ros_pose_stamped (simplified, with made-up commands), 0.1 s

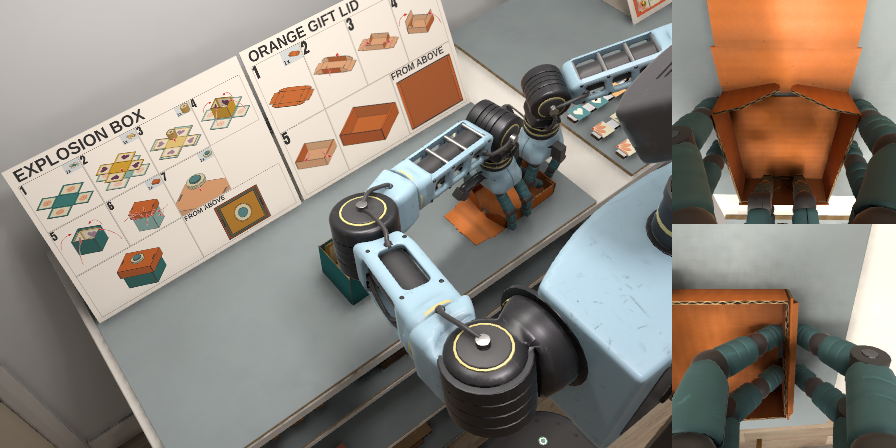R 412 -235 868, 1 -10 -100, 5 -99 10, 3, tips 18 -6 130, 19 13 130, -19 12 131, -19 -7 130. L 409 -141 873, 1 -21 -98, 100 3 1, 94, tips 19 56 133, 19 -54 134, -19 -52 133, -19 55 134. Base. Camera -110 489 1870, 53 -29 -80, -57 -82 -8
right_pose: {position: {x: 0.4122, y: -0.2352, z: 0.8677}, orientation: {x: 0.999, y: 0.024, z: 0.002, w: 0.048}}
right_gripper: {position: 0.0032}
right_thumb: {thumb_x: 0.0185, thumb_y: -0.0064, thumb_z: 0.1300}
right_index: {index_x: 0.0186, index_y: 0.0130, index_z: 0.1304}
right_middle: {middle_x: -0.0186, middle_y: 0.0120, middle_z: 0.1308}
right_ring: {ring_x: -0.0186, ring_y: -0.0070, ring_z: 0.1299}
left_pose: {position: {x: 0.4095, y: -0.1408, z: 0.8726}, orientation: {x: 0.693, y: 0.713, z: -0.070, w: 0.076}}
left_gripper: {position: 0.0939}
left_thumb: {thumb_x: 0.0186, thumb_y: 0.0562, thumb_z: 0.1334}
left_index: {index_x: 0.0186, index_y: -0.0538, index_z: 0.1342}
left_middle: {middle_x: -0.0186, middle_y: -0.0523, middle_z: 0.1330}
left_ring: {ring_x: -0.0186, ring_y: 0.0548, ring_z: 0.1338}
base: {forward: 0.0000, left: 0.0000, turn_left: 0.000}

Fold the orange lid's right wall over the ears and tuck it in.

right_pose: {position: {x: 0.4128, y: -0.2370, z: 0.8650}, orientation: {x: 0.999, y: 0.019, z: 0.001, w: 0.048}}
right_gripper: {position: 0.0000}
right_thumb: {thumb_x: 0.0185, thumb_y: -0.0052, thumb_z: 0.1300}
right_index: {index_x: 0.0186, index_y: 0.0110, index_z: 0.1294}
right_middle: {middle_x: -0.0186, middle_y: 0.0100, middle_z: 0.1298}
right_ring: {ring_x: -0.0186, ring_y: -0.0060, ring_z: 0.1299}
left_pose: {position: {x: 0.4097, y: -0.1408, z: 0.8721}, orientation: {x: 0.693, y: 0.713, z: -0.071, w: 0.078}}
left_gripper: {position: 0.0792}
left_thumb: {thumb_x: 0.0185, thumb_y: 0.0461, thumb_z: 0.1354}
left_index: {index_x: 0.0186, index_y: -0.0366, index_z: 0.1363}
left_middle: {middle_x: -0.0186, middle_y: -0.0311, middle_z: 0.1343}
left_ring: {ring_x: -0.0186, ring_y: 0.0345, ring_z: 0.1361}
